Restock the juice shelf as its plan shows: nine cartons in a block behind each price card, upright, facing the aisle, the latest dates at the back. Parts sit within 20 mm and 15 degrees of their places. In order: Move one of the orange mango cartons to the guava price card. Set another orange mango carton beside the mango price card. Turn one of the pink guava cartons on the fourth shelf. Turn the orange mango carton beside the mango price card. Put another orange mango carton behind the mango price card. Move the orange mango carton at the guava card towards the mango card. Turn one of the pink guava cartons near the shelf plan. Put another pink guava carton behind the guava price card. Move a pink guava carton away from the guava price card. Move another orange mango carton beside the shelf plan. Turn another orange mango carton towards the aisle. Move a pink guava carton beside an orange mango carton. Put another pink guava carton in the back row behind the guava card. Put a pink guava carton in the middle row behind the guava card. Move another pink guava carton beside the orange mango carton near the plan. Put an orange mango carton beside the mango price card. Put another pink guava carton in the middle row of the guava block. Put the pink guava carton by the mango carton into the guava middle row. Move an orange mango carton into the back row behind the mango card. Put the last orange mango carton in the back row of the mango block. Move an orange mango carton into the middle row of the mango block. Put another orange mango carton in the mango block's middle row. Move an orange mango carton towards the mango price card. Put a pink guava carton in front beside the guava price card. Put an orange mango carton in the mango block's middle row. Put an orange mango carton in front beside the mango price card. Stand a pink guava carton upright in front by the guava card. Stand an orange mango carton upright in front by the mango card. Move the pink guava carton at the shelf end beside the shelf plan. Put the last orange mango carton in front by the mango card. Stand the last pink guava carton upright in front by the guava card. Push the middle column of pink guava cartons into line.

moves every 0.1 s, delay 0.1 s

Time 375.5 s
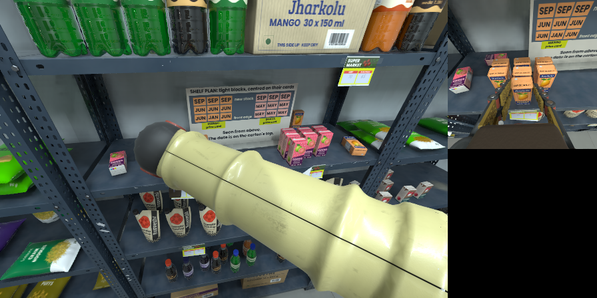C532 R464578361486558580598499518053e553539237 E490532

hold
hold
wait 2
R502495495
R502491491
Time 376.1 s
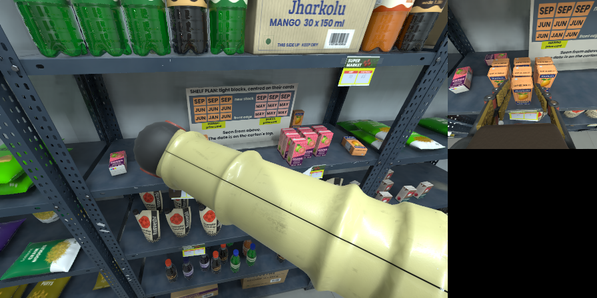C532 R464578360486558580598499518058e553539237 E490532

R503486489
R502483493500500500540
R499480502501500500540
R494479511501500500540
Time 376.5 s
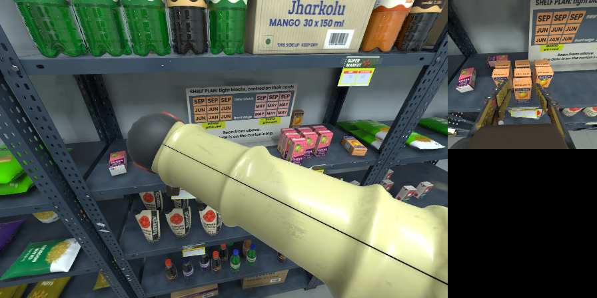C532 R464572358486558580598499518058e555539236 E490532

R487480519501500500540
R480483524501499500540
R472490528501499500540
R465495532500499500540
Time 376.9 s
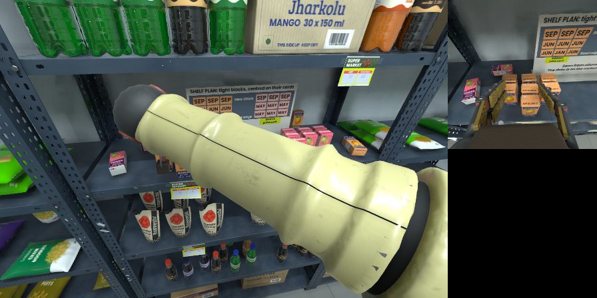C532 R457565367486558581598498518082e548538242 E490532

R463502536500498500534
R466509539500498500500
R471514540499498500500
R474517540498498499500
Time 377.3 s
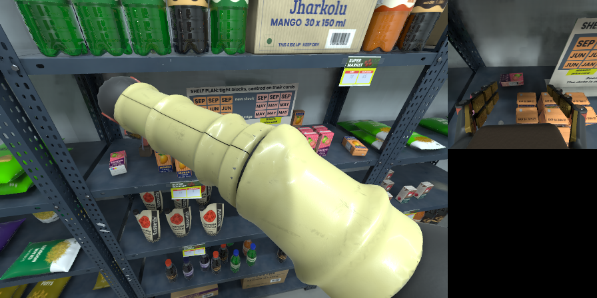C532 R441568383485560579598498520117e531538256 E490532

R476522534496498499500
R478526525495498500500
R483525516495499501500
R490520509495500501500
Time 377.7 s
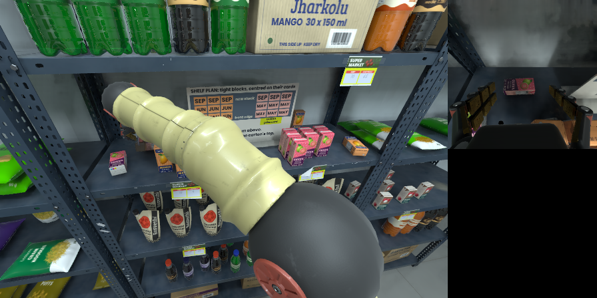C532 R431579396484566574597498523120e518542270 E490532

R496511503497500500500
R500502500
hold
hold
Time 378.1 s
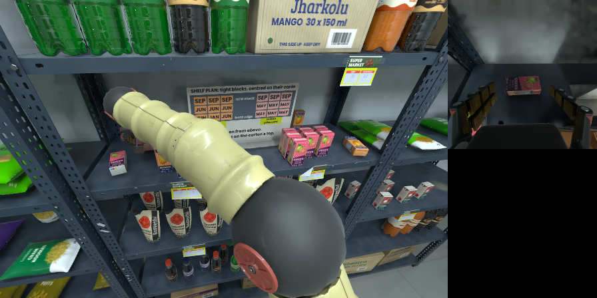C532 R429583398485569571597499522120e514544275 E490532

hold
hold
R501501503498499500500
R500505505495498500500
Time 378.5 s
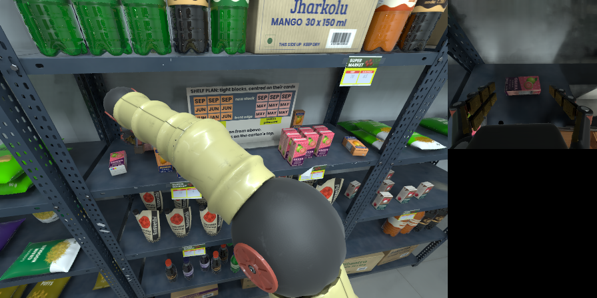C532 R428584399484569571597499523120e514544275 E490532

R501509505494499499500
R501510503494500499500
R500510503492500499500
R500509505492500498500
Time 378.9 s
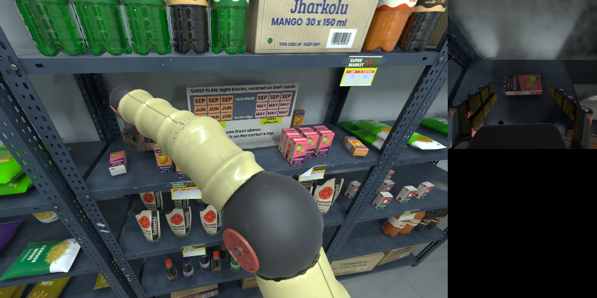C532 R428588401485575564597500524120e511546279 E490532

R500508506493500498500
R500505504495500499500
R501501501
hold
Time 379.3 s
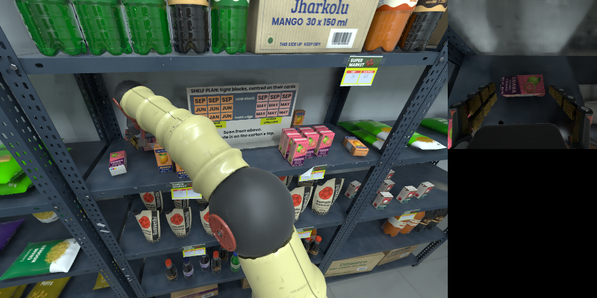C532 R428592403487582556597500524120e507549286 E490532

R502497498500500500460
R501498498500500500460
R501499499500500500460
hold
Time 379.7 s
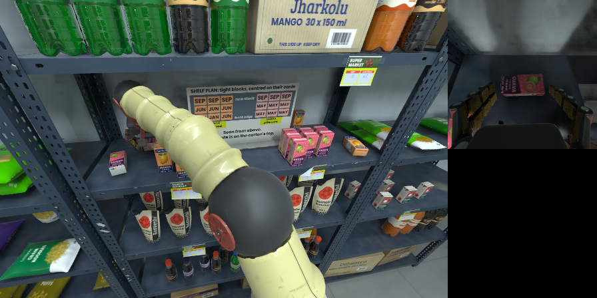C532 R428592403487582556597500524120e507550286 E490532

hold
R502497499500500501460
R502497499500500501460
R502498499501500500460
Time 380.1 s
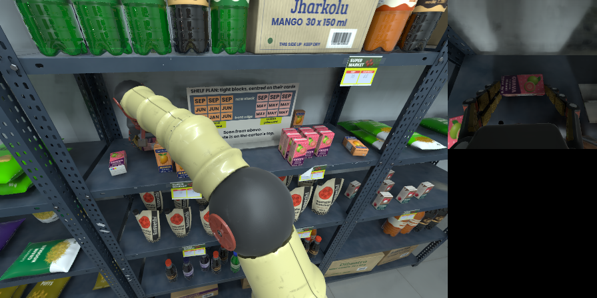C532 R428592403486582556597500524098e507550286 E490532

R501498499501500500490
R501498499500500500490
R501497499500500500490
R502494500503500501500
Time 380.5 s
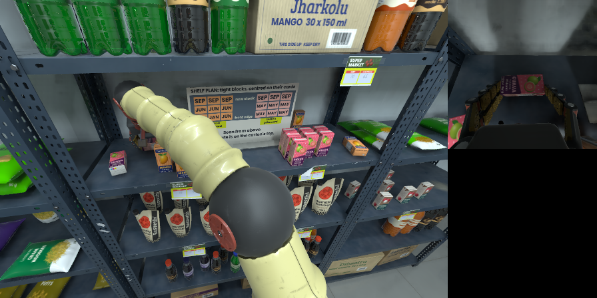C532 R428592403486581556597500524097e507549286 E490532

R502490499506500501500
R502487497507500501500
R502488497506501502500
R502491498504500501500
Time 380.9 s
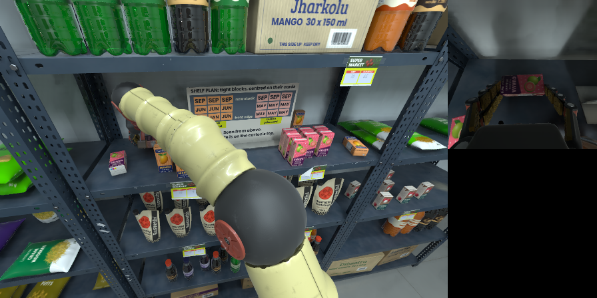C532 R428588403485576563597499524097e509548283 E490532

hold
hold
hold
hold
